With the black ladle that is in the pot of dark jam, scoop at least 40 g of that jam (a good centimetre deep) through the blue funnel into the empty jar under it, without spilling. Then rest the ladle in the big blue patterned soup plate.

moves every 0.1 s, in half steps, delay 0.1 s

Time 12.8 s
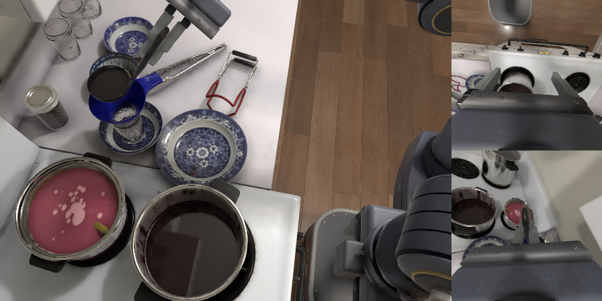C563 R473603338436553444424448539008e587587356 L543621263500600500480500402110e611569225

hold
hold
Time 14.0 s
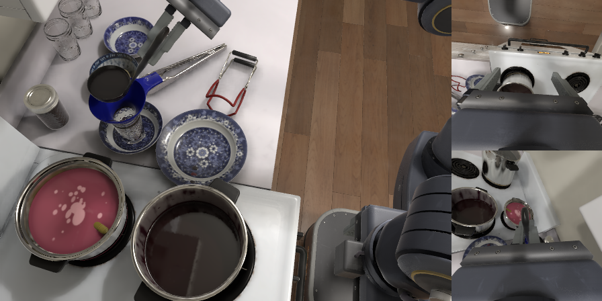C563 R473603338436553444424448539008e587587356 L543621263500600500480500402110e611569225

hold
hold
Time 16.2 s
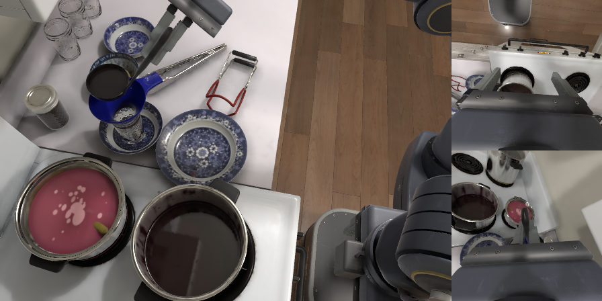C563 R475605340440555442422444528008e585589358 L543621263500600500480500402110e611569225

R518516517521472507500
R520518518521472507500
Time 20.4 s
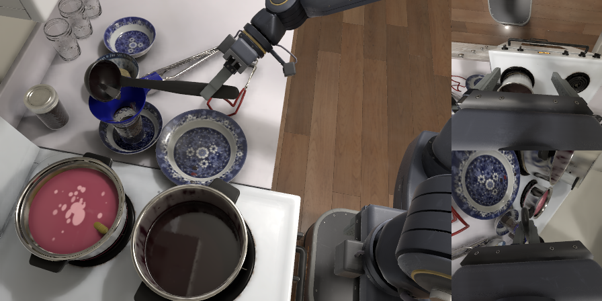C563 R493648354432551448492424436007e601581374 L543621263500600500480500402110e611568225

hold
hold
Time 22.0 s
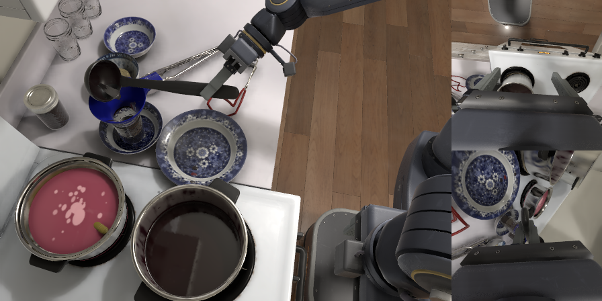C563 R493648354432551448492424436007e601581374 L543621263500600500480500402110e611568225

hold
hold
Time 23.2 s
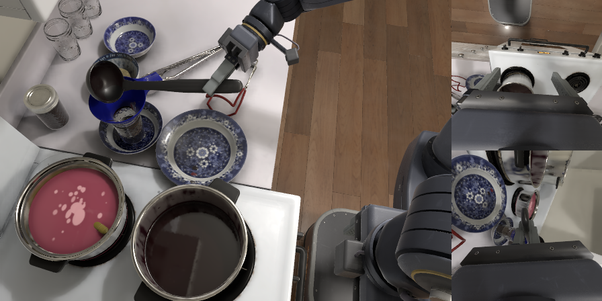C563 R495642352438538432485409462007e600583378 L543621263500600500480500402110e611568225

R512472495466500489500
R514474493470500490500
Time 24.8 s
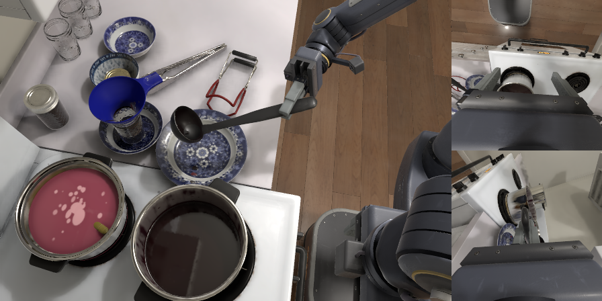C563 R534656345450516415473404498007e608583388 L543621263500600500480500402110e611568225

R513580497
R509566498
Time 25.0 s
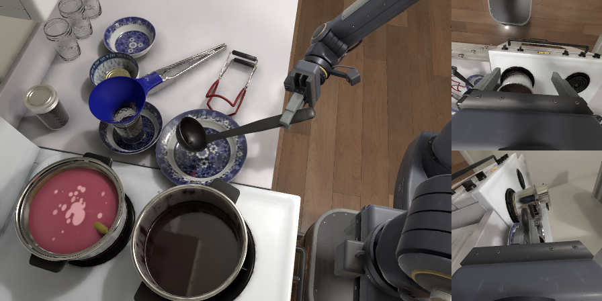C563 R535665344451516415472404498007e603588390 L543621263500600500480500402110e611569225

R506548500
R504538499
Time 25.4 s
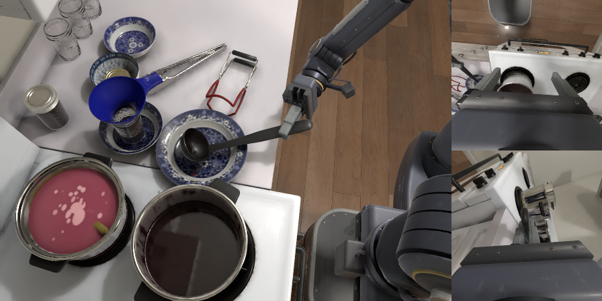C563 R536674344451516415472404498007e598594393 L543621263500600500480500402110e612568225

R500508500
R502502499
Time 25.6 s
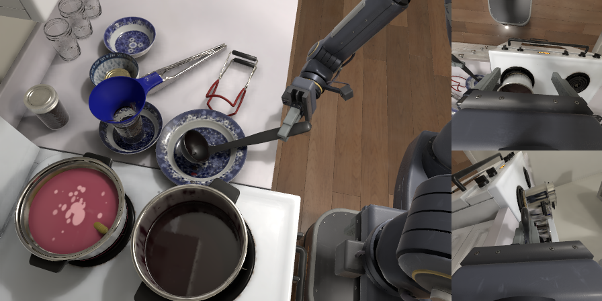C563 R536675344451516415472404498007e597594393 L543621263500600500480500402110e612568225

hold
hold
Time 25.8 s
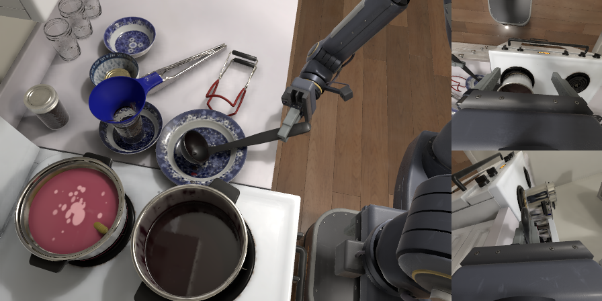C563 R536676344451516415472404498007e597594393 L543621263500600500480500402110e612568225

hold
R502498501500500500537
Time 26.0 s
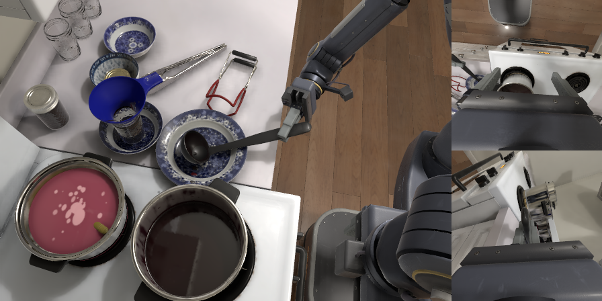C563 R536676344451516415472404498007e597594393 L543621263500600500480500402110e611568225

hold
hold
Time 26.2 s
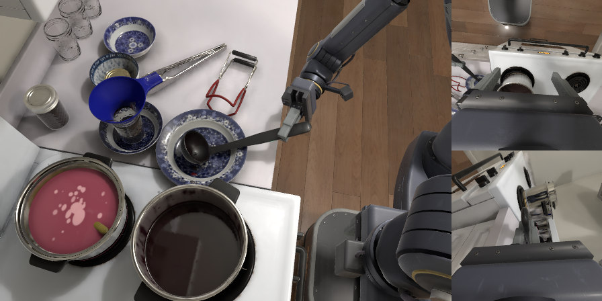C563 R536676344451517415472404498007e597594393 L543621263500600500480500402110e611568225

hold
hold
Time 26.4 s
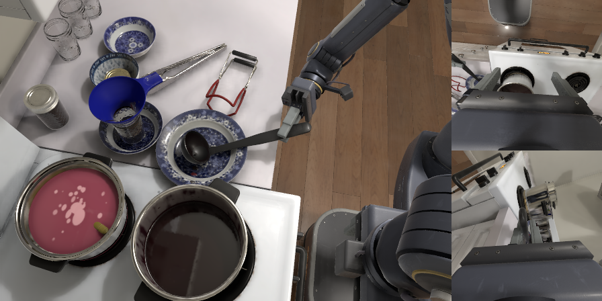C563 R536675344451516415472404498028e597594393 L543621263500600500480500402110e611568225

hold
hold
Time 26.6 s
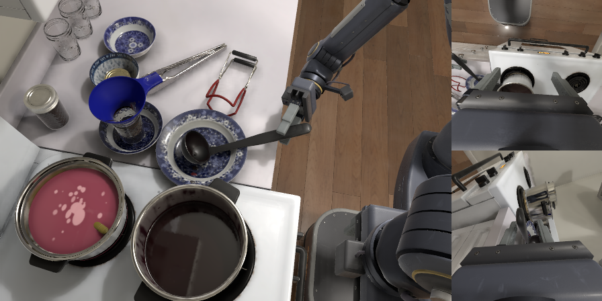C563 R536675344451516415472404498044e597594393 L543621263500600500480500402110e611568225

hold
R501500502
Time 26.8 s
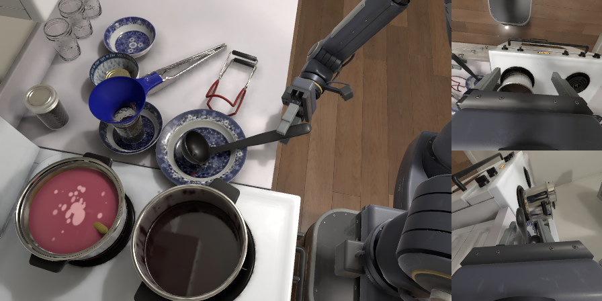C563 R536675344451516415472404498044e597594393 L543621263500600500480500402110e611568225

R501500513
R499498529
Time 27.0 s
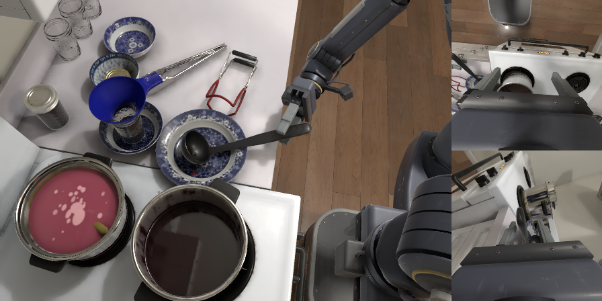C563 R536676345451516415472404498044e597595393 L543621263500600500480500402110e611568225

R495494550e501504504
R494486564
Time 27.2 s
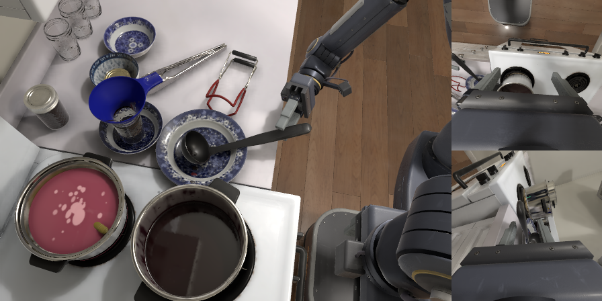C563 R535675350451516415472404498044e597595394 L543621263500600500480500402110e611569225

R493466566
R495442559
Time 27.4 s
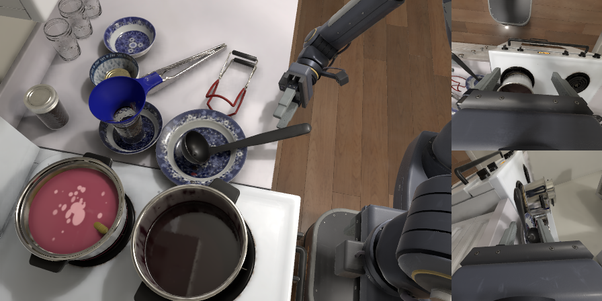C563 R534673358451516415472404498044e599594395 L543621263500600500480500402110e611569225

R497418543
R500404525
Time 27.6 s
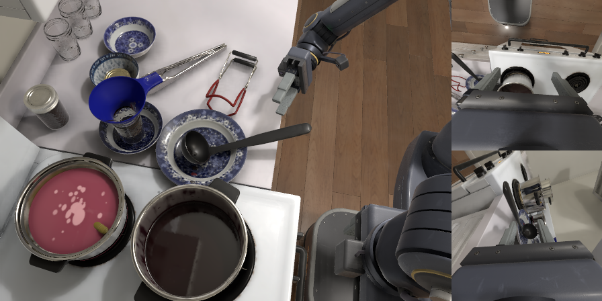C563 R534664363451517415472404498044e604590394 L543621263500600500480500402110e611569225

R501404511
R500420506
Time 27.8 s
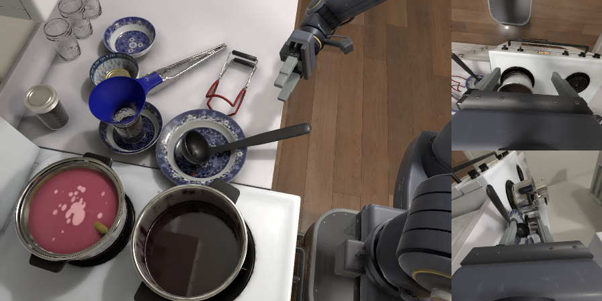C563 R534654364451517415472404498044e609585392 L543621263500600500480500402110e611569225

R499454502
R501486498
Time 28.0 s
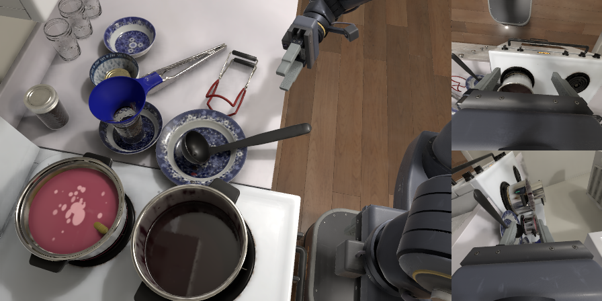C563 R533649365451517415472404497044e612583391 L543621263500600500480500402110e611569225

hold
hold
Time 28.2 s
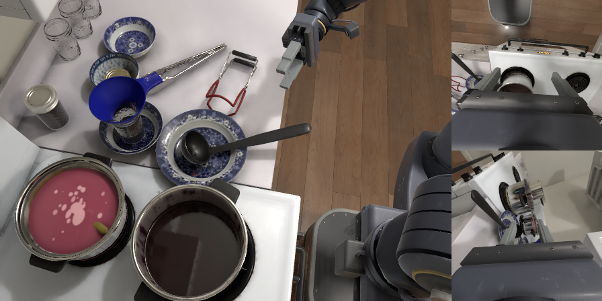C563 R533649365451517415472404498044e612583390 L543621263500600500480500402110e611569225

hold
hold
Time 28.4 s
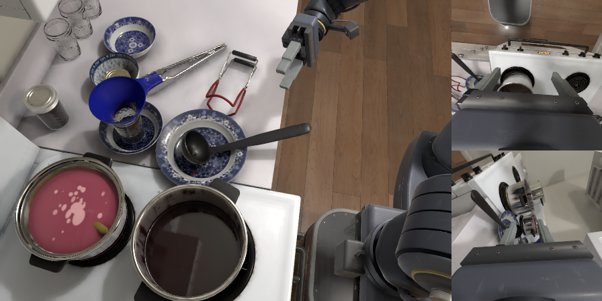C563 R533649365451516415472404498044e612583391 L543621263500600500480500402110e611569225

hold
R502500499
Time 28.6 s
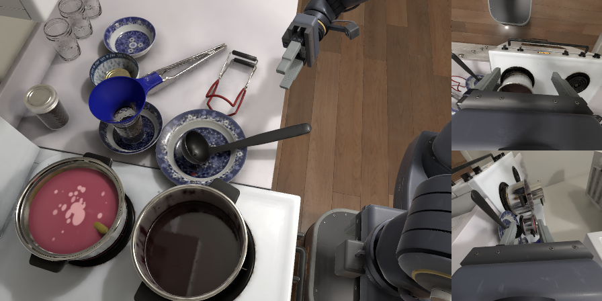C563 R533649365451516415472404498044e612583391 L543621263500600500480500402110e611569225

hold
hold
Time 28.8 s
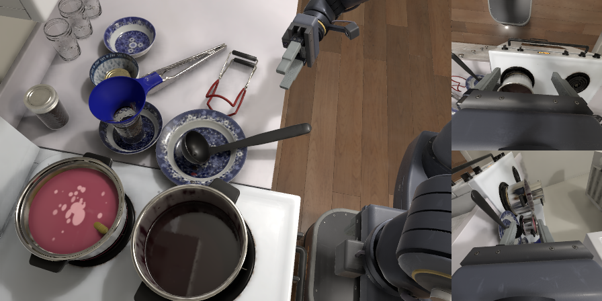C563 R533649365451516415472404498044e612583391 L543621263500600500480500402110e611569225

hold
hold
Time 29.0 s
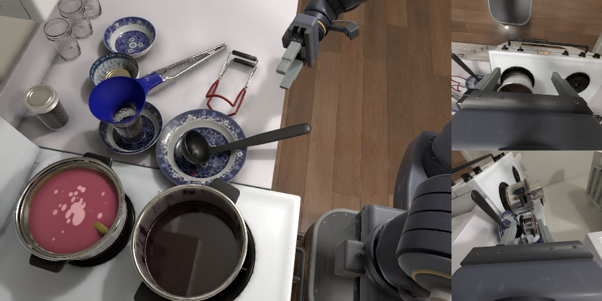C563 R533649365451516415472404498044e612583391 L543621263500600500480500402110e611569225

hold
hold
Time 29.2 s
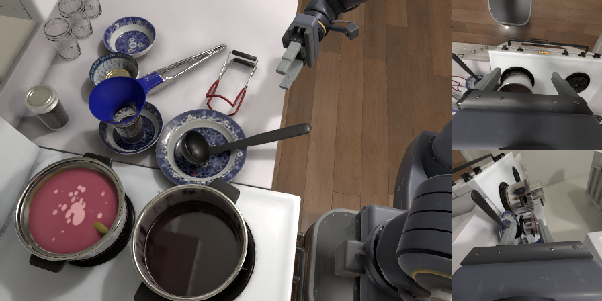C563 R533649365451516415472404498044e612583391 L543621263500600500480500402110e611569225

hold
hold
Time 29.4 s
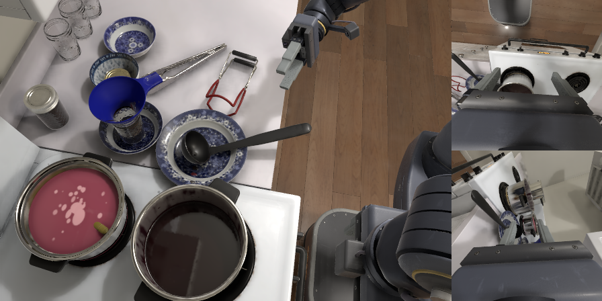C563 R533649365451516415472404498044e612583391 L543621263500600500480500402110e611569225

hold
hold
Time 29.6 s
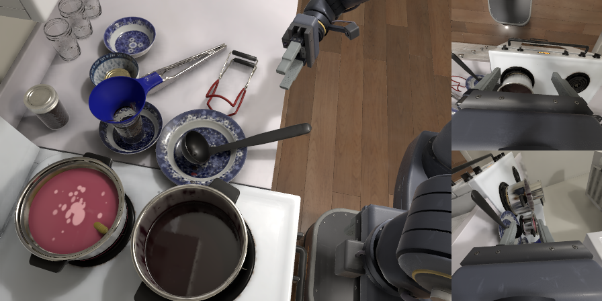C563 R533649365451516415472404498044e612583391 L543621263500600500480500402110e611569225

hold
hold
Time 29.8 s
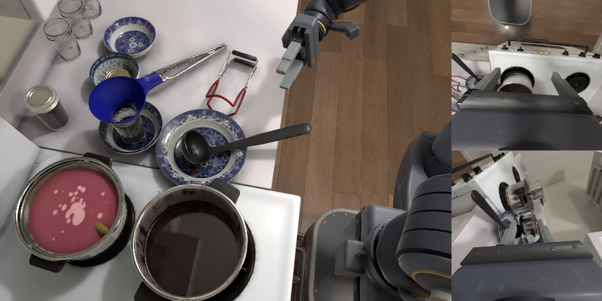C563 R533649365451516415472404498044e612583391 L543621263500600500480500402110e611569225

hold
hold
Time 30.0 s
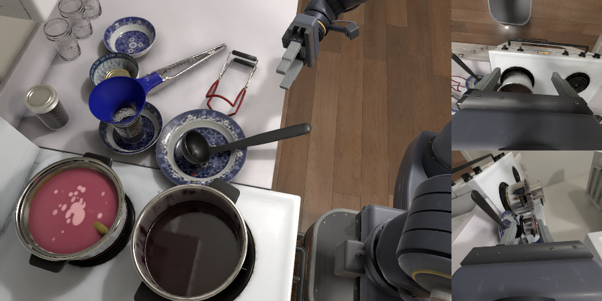C563 R533649365451516415472404498044e612583391 L543621263500600500480500402110e611569225

hold
hold
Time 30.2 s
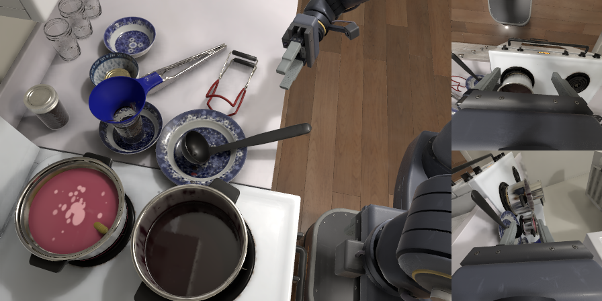C563 R533649365451516415472404498044e612583391 L543621263500600500480500402110e611569225

done
